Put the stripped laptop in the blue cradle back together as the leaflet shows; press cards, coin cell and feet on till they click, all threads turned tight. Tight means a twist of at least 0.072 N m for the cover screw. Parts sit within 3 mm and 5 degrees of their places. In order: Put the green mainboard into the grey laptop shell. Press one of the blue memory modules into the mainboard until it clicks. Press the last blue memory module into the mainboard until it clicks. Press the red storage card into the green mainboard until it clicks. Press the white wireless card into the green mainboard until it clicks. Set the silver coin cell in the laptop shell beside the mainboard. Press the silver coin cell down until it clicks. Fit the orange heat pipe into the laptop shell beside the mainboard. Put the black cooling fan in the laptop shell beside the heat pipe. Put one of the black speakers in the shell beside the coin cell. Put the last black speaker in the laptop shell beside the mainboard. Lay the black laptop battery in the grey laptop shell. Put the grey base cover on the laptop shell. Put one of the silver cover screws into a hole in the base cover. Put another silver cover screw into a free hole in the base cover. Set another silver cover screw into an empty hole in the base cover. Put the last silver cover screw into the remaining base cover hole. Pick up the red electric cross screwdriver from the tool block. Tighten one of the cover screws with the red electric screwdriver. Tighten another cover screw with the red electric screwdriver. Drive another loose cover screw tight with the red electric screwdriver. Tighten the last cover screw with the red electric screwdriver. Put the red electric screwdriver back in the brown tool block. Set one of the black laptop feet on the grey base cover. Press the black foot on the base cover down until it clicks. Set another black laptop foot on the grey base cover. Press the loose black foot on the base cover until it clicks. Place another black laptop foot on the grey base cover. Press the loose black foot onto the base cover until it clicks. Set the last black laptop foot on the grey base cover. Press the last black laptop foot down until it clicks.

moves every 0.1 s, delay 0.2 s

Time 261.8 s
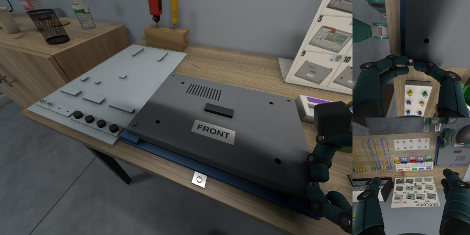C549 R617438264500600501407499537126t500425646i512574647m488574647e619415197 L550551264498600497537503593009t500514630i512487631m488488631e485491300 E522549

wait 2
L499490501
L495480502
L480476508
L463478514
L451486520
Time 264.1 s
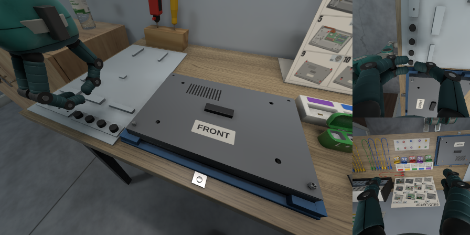C549 R617438264500600501407499537126t500425646i512574647m488574647e619415197 L449540302498600498537503593009t500514630i512487631m488488631e378456293 E522549

L445507521
L455519518
L468530513
L483529506
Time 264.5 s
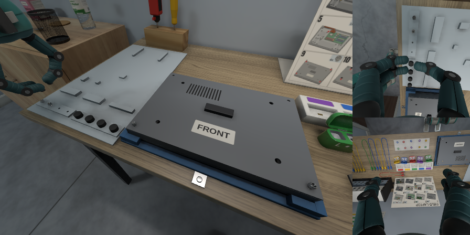C549 R617438264500600501407499537126t500425646i512574647m488574647e619415197 L428541310498600498537503593009t500514630i512487631m488488631e372444282 E522549

L495521502
L500511500
hold
hold
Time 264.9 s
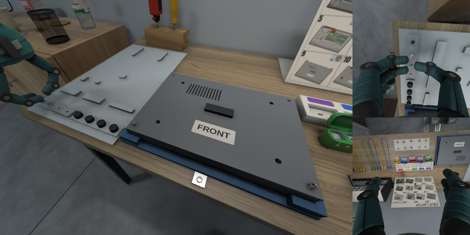C549 R617438264500600501407499537126t500425646i512574647m488574647e619415197 L418553313498600497537503593009t500514630i512487631m488488631e371448283 E522549

hold
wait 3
L500506501
L499512501
L499511501
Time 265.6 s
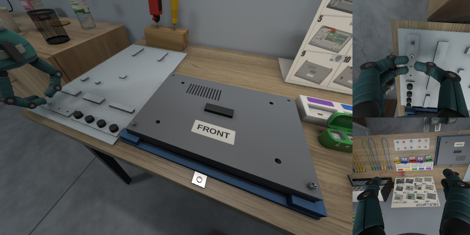C549 R617438264500600501407499537126t500425646i512574647m488574647e619415197 L418553313497600498537503593009t500514630i512487631m488488631e371448283 E522549

L500507500
L500504500
hold
hold
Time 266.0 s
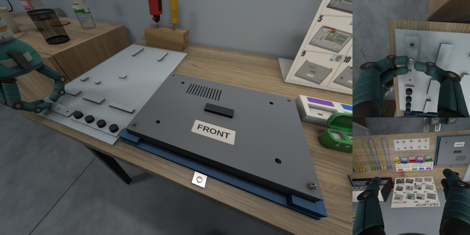C549 R617438264500600501407499537126t500425646i512574647m488574647e619415197 L418557314497600498537503593009t500514630i512487631m488488631e372451284 E522549

hold
hold
hold
L500499500
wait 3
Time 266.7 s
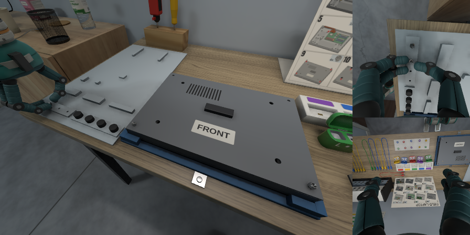C549 R617438264500600501407499537126t500425646i512574647m488574647e619415197 L418557314497600498537503593009t500514630i512487631m488488631e372451284 E522549

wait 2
Lt500495500i500505500m500505500
hold
Lt500495500i500505500m500505500
Lt500496500i500505500m500505500
Lt500500499i500502499m500501500
L500499500t500499498i500503498m500500499
